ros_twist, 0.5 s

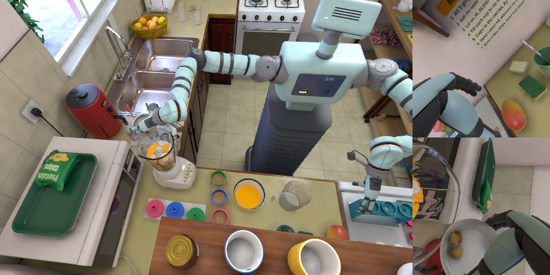R 350 -707 1309, -50 -49 -71, 66 -75 5, 81, tips 13 -14 102, 18 92 102, 3 87 105. L 527 110 1221, 0 0 -100, -100 0 0, 81, tips 13 10 103, 18 -89 104, 3 -90 105. Base. Camera 813 -363 2026, -51 -10 -85, -13 99 -5

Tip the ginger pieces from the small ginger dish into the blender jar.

right_twist: {linear: {x: 0.039, y: 0.037, z: -0.003}, angular: {x: -0.79, y: 0.84, z: -0.01}}
right_gripper: {position: 0.076}
right_thumb: {thumb_x: 0.000, thumb_y: 0.000, thumb_z: 0.000}
right_index: {index_x: 0.000, index_y: 0.000, index_z: 0.000}
right_middle: {middle_x: 0.000, middle_y: 0.000, middle_z: 0.000}
left_twist: {linear: {x: -0.001, y: 0.000, z: 0.001}, angular: {x: 0.00, y: 0.00, z: 0.00}}
left_gripper: {position: 0.081}
left_thumb: {thumb_x: 0.000, thumb_y: 0.000, thumb_z: 0.000}
left_index: {index_x: 0.000, index_y: 0.000, index_z: 0.000}
left_middle: {middle_x: 0.000, middle_y: 0.000, middle_z: 0.000}
cmd_vel: {linear: {x: 0.000, y: 0.000}, angular: {z: 0.000}}
